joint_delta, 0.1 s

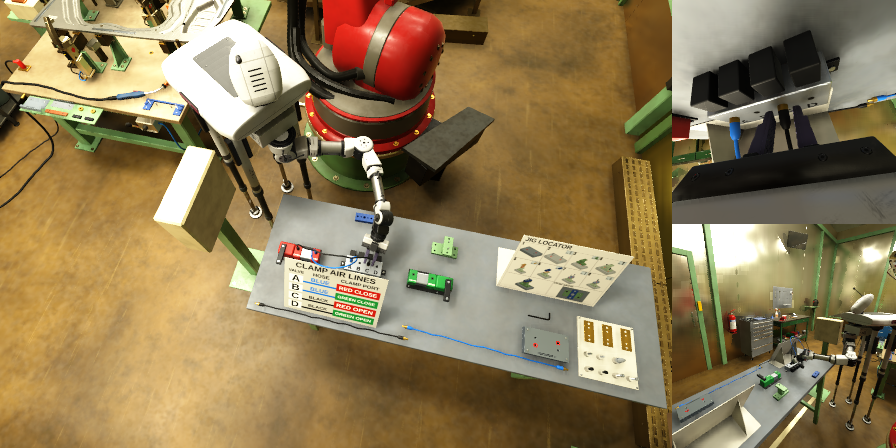R joints -56 84 91 92 -111 -51 39, 848 -49 67, 30 -64 -71, 90 43 -1, 26. Torso joints 592. Base. Camera 1109 -469 1615, -30 26 -92, 69 73 -2

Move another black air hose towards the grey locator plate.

R489504493507496491501500
